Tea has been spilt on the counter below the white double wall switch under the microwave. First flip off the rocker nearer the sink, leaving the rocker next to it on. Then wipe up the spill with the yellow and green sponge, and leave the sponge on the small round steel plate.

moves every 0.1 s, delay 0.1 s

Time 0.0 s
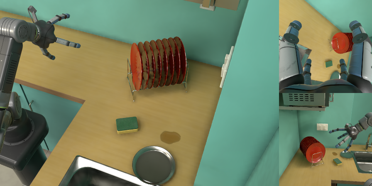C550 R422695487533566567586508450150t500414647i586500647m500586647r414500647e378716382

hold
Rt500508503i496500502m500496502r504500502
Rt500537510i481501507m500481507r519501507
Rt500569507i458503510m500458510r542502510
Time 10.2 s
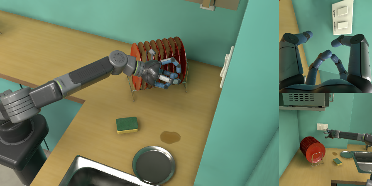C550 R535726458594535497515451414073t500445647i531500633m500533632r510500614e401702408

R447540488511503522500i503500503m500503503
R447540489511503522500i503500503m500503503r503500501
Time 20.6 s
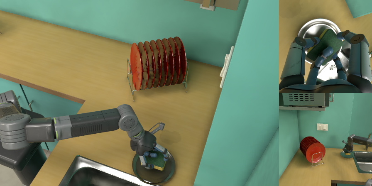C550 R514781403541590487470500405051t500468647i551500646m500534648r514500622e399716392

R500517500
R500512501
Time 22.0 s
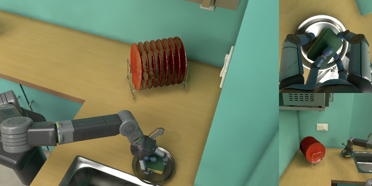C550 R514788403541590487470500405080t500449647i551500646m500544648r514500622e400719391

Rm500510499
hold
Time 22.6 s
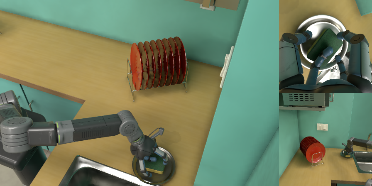C550 R514788403541590487470500405097t500443647i551500646m500557646r514500622e399719391

R489458504e487480505
R483449505e481475506
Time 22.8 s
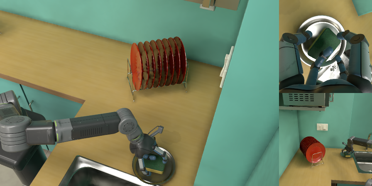C550 R513784403541590487470500405098t500443647i551500646m500557647r514500622e398717391

R479445507e478474507
R477447508e477476506
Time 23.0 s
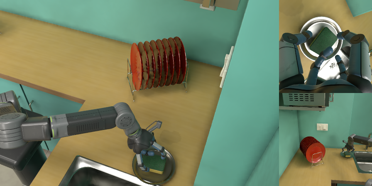C550 R510776404541590487470500405098t500443647i551500646m500557647r514500622e395713392

R477451507e478479506
R480460506e481483505
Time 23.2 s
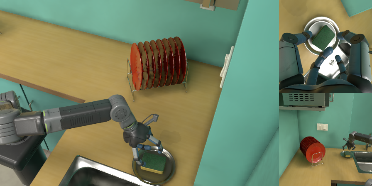C550 R507767405541590487470500405098t500443647i551500646m500557647r514500622e391709393

R484468505e485487505
R490481504
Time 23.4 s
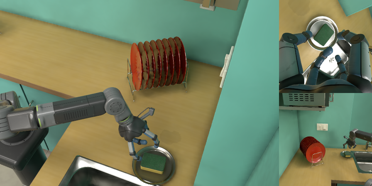C550 R503759406541590487470500405098t500443647i551500646m500557647r514500622e388706394

R495490502
hold
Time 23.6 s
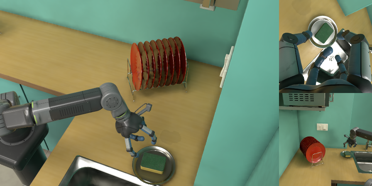C550 R501755407541590487470500405098t500443647i551500646m500557647r514500622e386704394

hold
hold
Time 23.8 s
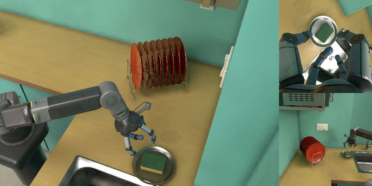C550 R500754407541590487470500405098t500443647i551500646m500557647r514500622e385704395

hold
hold
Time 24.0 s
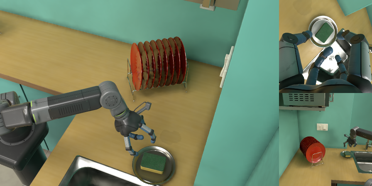C550 R500754407541590487470500405098t500443647i551500646m500557647r514500622e386704395

hold
hold
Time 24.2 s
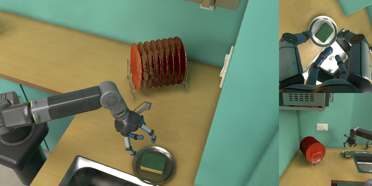C550 R500754407541590487470500405098t500443647i551500646m500557647r514500622e386704395

hold
hold
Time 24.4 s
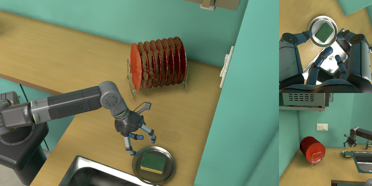C550 R500754407541590487470500405098t500443647i551500646m500557647r514500622e386704395

hold
hold
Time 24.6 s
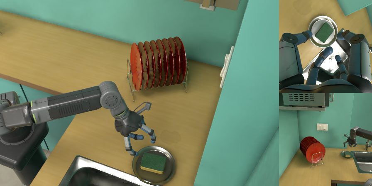C550 R500754407541590487470500405098t500443647i551500646m500557647r514500622e386704395

hold
hold
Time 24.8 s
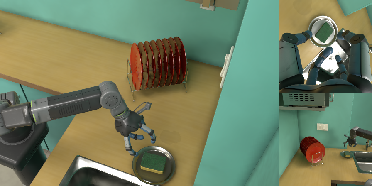C550 R500754407541590487470500405098t500443647i551500646m500557647r514500622e386704395

hold
hold
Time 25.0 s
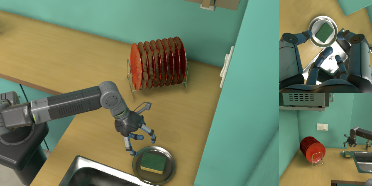C550 R500754407541590487470500405098t500443647i551500646m500557647r514500622e386704395

hold
hold
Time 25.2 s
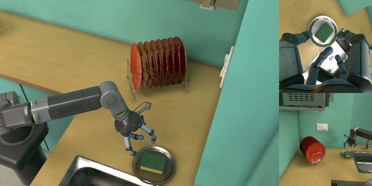C550 R500754407541590487470500405098t500443647i551500646m500557647r514500622e386704395

done
